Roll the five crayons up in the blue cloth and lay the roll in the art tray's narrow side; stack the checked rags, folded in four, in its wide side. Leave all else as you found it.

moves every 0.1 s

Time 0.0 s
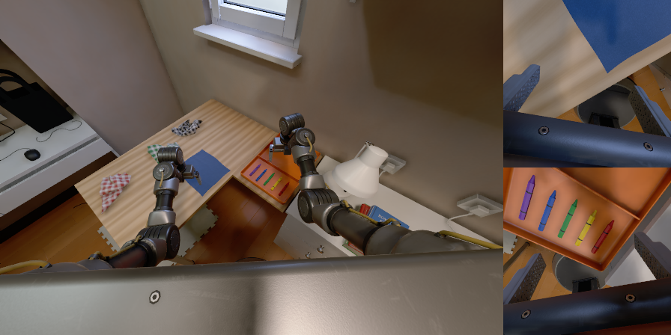C555 R538660375500600500600500504110e551621300 L422681353500600500600500504110e431634276 E497555

hold
B501500505
B505500517
B510500535
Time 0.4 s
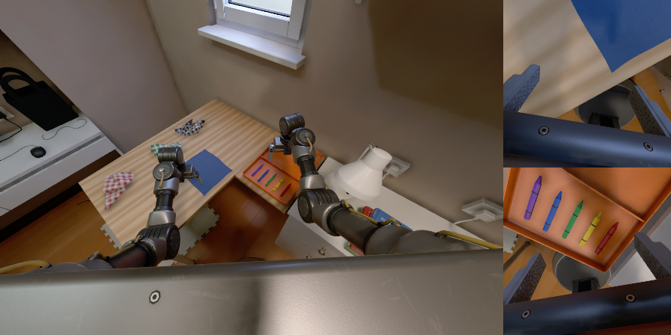C555 R538660375500600500600500504110e552621300 L422681354500600500600500504110e431634278 E497555

R497501501 L497501501 B513501550
R496501502 B516501561
L497501500 B518501566
R499499500 B519501567
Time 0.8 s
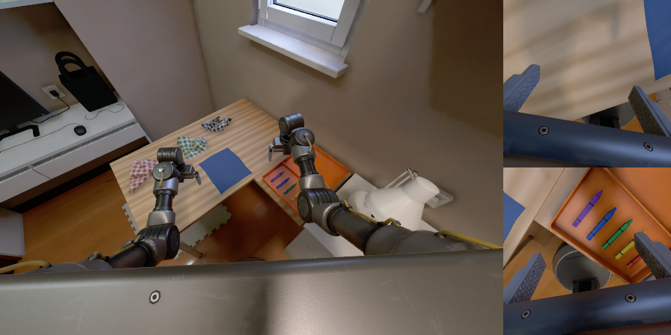C555 R538660375500600500600500504110e551621300 L422681353500600500600500504110e431634276 E497555

B517501563
B515501555
B512501543
R501499499 L501499499 B508500527
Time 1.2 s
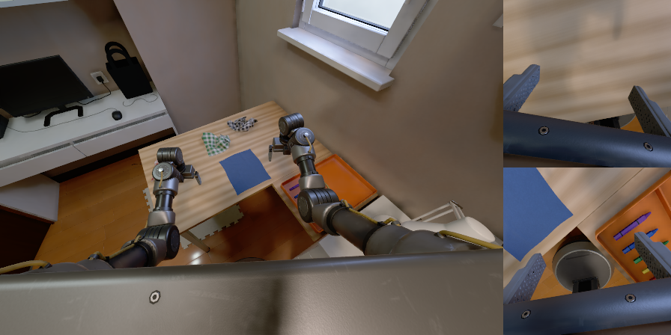C555 R538660375500600500600500504110e552621299 L422682353500600500600500504110e432634276 E497555

R502499499 B504500510
R504499498 L503499499 B509500501
B521500499
B536500499
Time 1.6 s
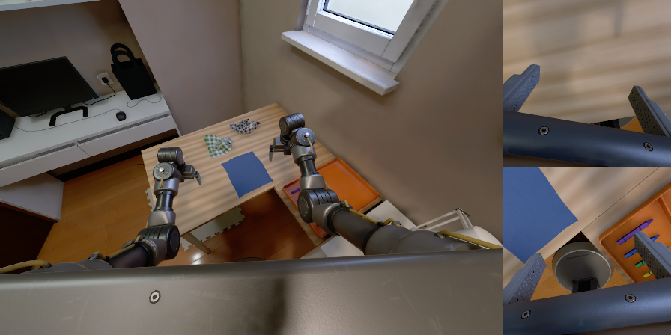C555 R538659376500600501600500504110e551621301 L422681354500600501600500504110e431634277 E497555

B548500499
B556500500
R499503504 B559500500
B560500500
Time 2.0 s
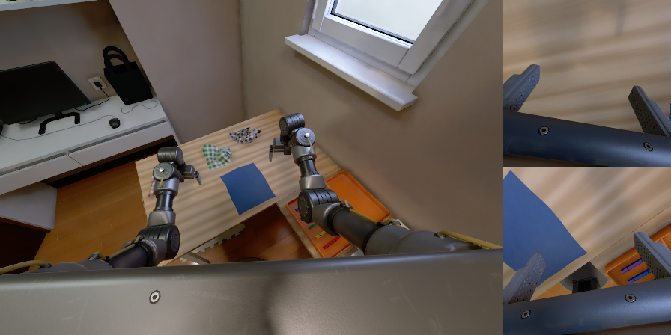C555 R539661374500600500600500504110e552621299 L422682353500600500600500504110e431634275 E497555

B555500500
B546500500
L500499499 B535500500
B522500500
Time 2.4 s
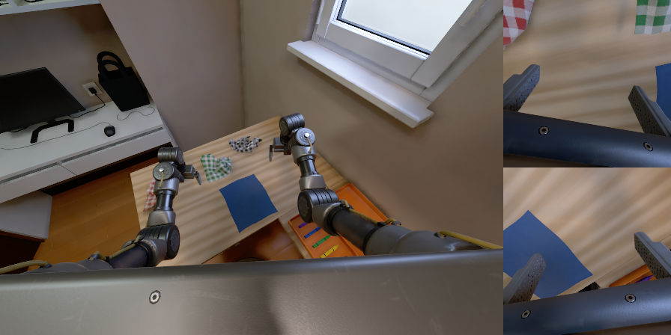C556 R538661374500600499600500504110e551621299 L422682352500600499600500504110e431634275 E497555

hold
hold
hold
hold
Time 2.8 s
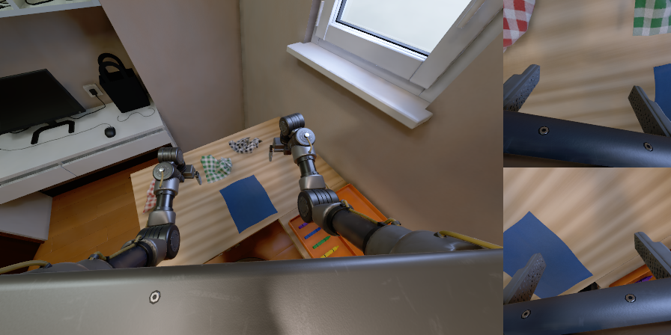C555 R538660375500600500600500504110e551621302 L422681354500600500600500504110e431634278 E497555

hold
hold
hold
R500500498
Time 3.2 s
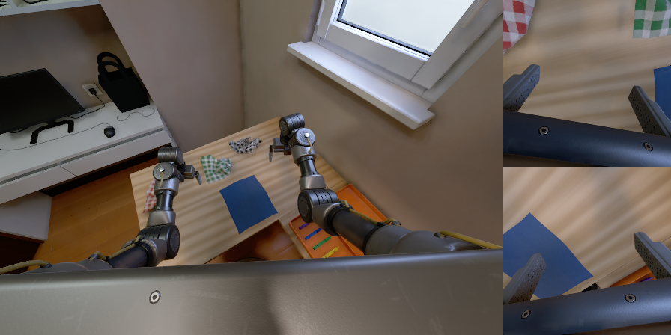C555 R538660375500600500600500504110e551621300 L422681353500600500600500504110e431634276 E497555

hold
R500501500
hold
hold
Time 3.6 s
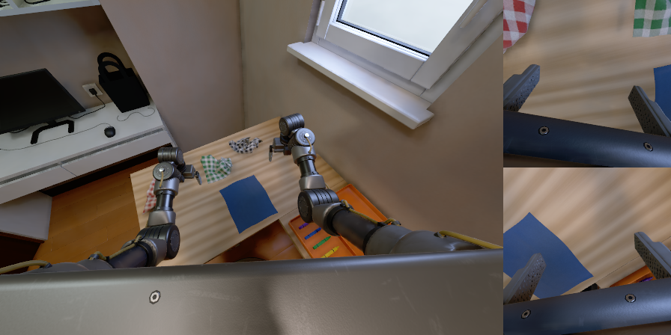C555 R538661375500600500600500504110e551621300 L422681353500600500600500504110e431634276 E497555

hold
hold
R502500497501503500497
R503501494501507499500
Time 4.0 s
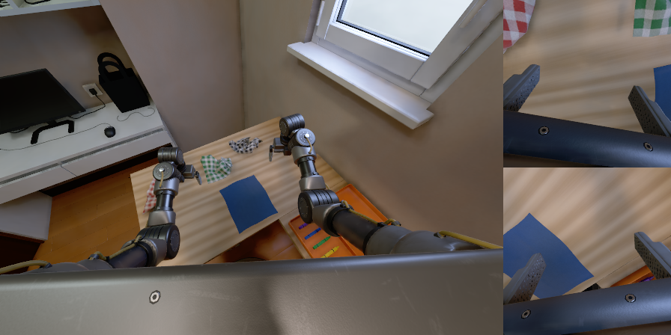C555 R539661374500600501600500502110e552621300 L422681353500600500600500504110e431634276 E497555

R505503489501510499500
R508504486502512499494
R511505480502513499500
R512506476502514499497
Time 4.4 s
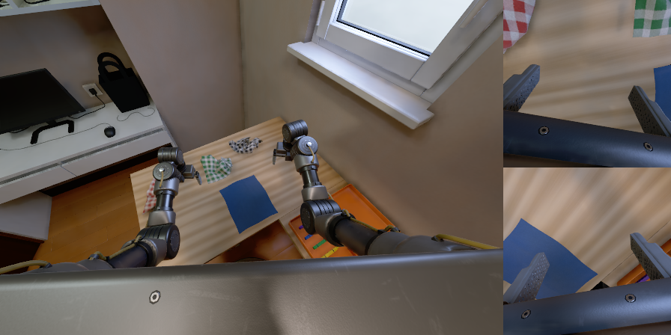C555 R542662368502600503599498485098e554626294 L422681353500600500600500504110e431634276 E497555

R514507472502515499500
R516508470502516499497
R517509467502516499500
R517511465502516498496
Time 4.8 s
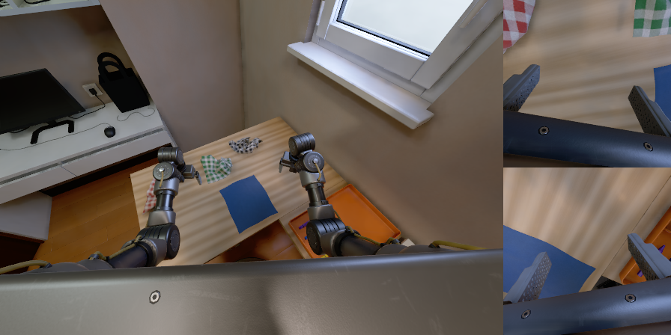C555 R548666355504600506593498463091e558634281 L422681353500600500600500504110e431634276 E497555

R519512462502517498500
R520512462502517499497
R520513461502517499500
R519513462502517498497
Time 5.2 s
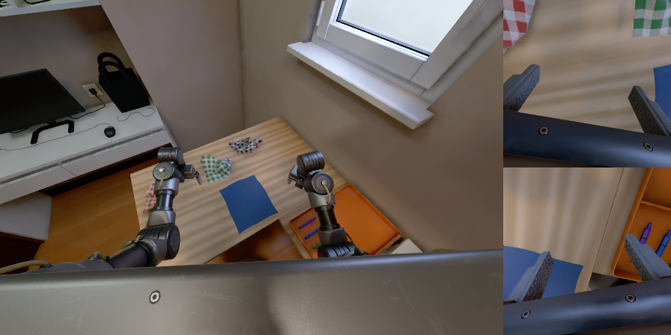C555 R556671339508599507581498442085e566640265 L422681353500600500600500504110e431634276 E497555

R519514462502517498500
R518515463502516499497e518507460
R518516464502515499500e517505460
R517516465502515499497
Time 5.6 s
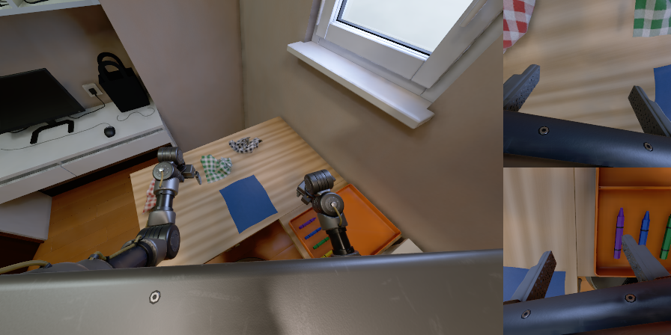C555 R563676326511599508568498426082e574642249 L422681353500600500600500504110e431634276 E497555

R515516468502513499500
R513516471502512499497
R511516475501511499500
R509518478501509499500
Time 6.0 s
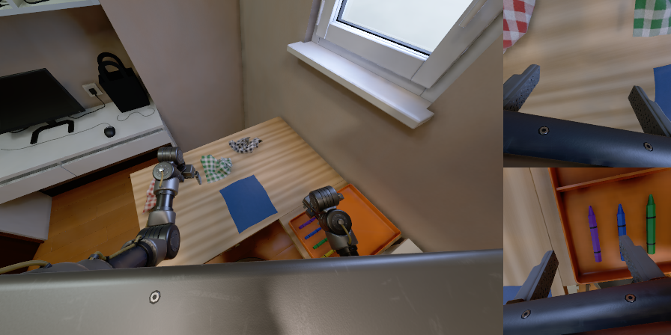C555 R569683313514599509552500415076e581641236 L422681353500600500600500504110e431634277 E497555

R508523481501505499500
R506527483
R505526487
R502522490
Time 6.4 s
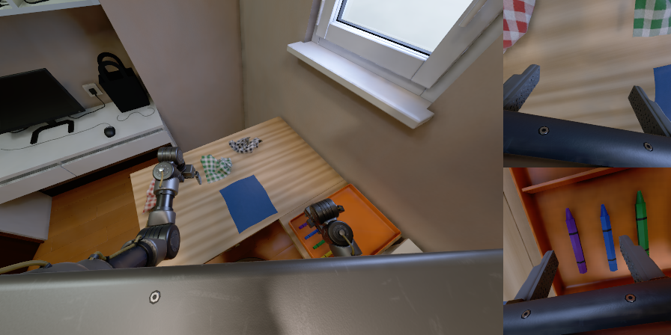C555 R571693307515598509550500413076e586640228 L422681353500600500600500504110e431634277 E497555

R501513495
hold
hold
R500500499
hold
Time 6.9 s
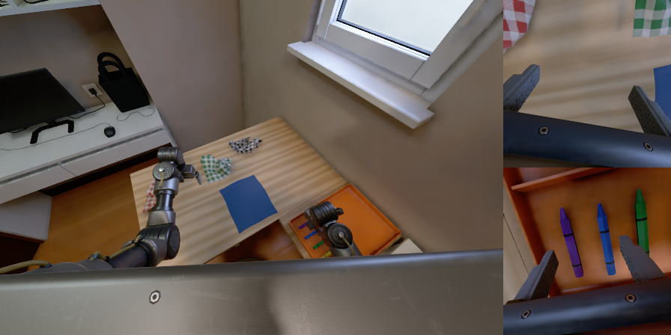C555 R571696306515598509550500413076e587639227 L422681353500600500600500504110e431634276 E497555

R500501500
R500504500
R500508500500500500497
R500511499
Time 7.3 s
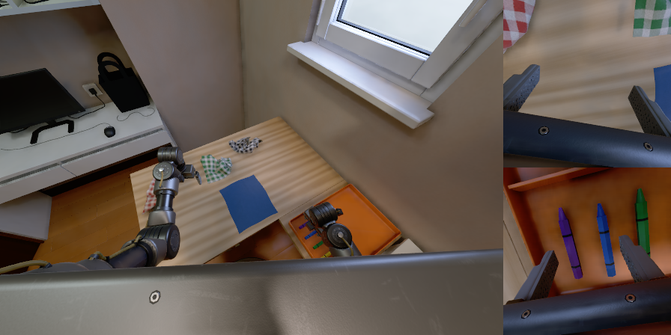C555 R571698306515598509550500413076e587639227 L422681353500600500600500504110e431634276 E497555

R500513499
R499514499
R499513499
R499510499
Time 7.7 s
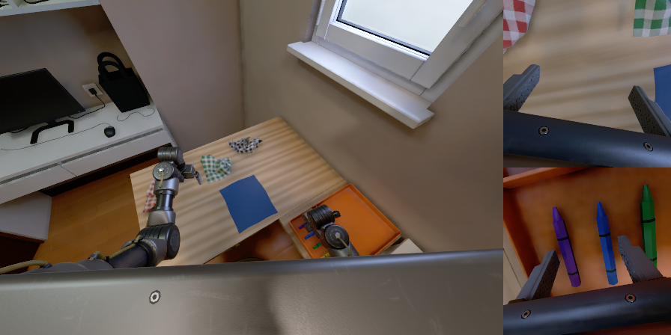C555 R571702305515598509550500413073e587639227 L422681353500600500600500504110e431634276 E497555

R500506500
hold
hold
hold
R500500500500500500497
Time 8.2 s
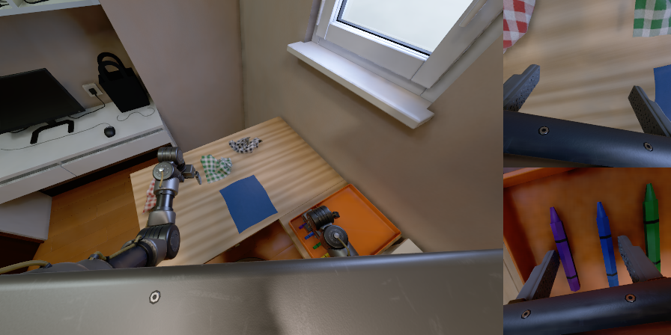C555 R571704305515598509550500413073e588639228 L422681353500600500600500504110e431634276 E497555

hold
R500500500500500500497
hold
R500500500500500500497
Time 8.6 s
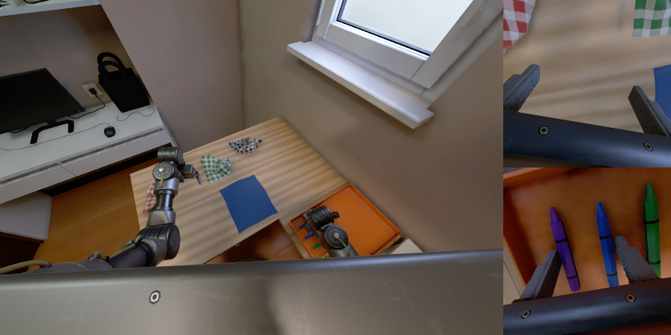C555 R571705305515598509550500413067e588639228 L422681353500600500600500504110e431634276 E497555

hold
R500500499500500500497
hold
hold
